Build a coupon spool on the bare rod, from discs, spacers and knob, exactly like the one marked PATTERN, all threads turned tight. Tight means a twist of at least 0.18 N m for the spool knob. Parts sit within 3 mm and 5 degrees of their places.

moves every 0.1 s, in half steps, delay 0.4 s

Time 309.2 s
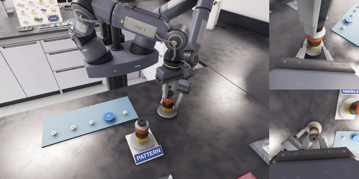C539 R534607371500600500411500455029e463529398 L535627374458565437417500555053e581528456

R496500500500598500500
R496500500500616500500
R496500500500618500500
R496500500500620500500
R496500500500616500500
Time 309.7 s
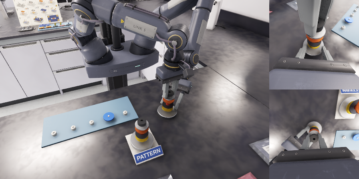C539 R534607371500600500405500468029e463528399 L535627374458565437417500555053e581528456

R496500500500618500500
R496500500500618500500
R496500500500618500500
R496500500500616502500
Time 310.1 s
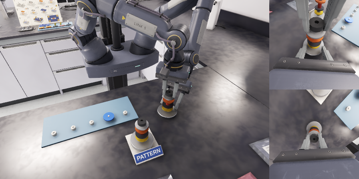C539 R534607371500600500414500551029e466525403 L535627374458565437417500555053e581528456

R496500500500618502500
R496500502500620500500
R496500502500618500500
R496500502500618500500
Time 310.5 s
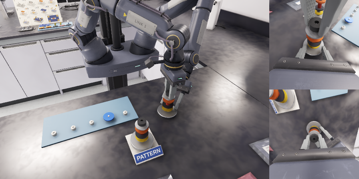C539 R534607371501600500484500599029e469522407 L535627374458565437417500555053e581528456

R496500502500618500500
R496500502500618500500
R496500502500618500500
R496500502500618500500
